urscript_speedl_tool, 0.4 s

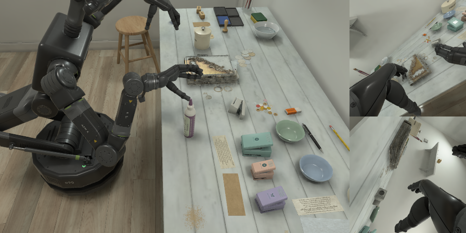R 70 636 765, 91 21 -35, 39 -18 90, 96, tips 15 -12 123, 21 104 125, 4 106 126, -13 107 122, -28 104 102. L -49 513 984, 0 100 0, -100 0 -5, 96, tips 15 12 123, 21 -106 124, 4 -106 125, -13 -107 122, -28 -104 102. Camera 1503, 0 72 69, 100 0 0

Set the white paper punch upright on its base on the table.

speedl(in_tool([-0.007, 0.041, 0.092, 0.18, 0.67, -0.06]), a=5) # right
rq_move(0) # right
set_thumb([0.000, 0.000, 0.000]) # right
set_index([0.000, 0.000, 0.000]) # right
set_middle([0.000, 0.000, 0.000]) # right
set_ring([0.000, 0.000, 0.000]) # right
set_little([0.000, 0.000, 0.000]) # right
speedl(in_tool([0.000, 0.000, 0.000, 0.00, 0.00, 0.00]), a=5) # left
rq_move(0) # left
set_thumb([0.000, 0.000, 0.000]) # left
set_index([0.000, 0.000, 0.000]) # left
set_middle([0.000, 0.000, 0.000]) # left
set_ring([0.000, 0.000, 0.000]) # left
set_little([0.000, 0.000, 0.000]) # left
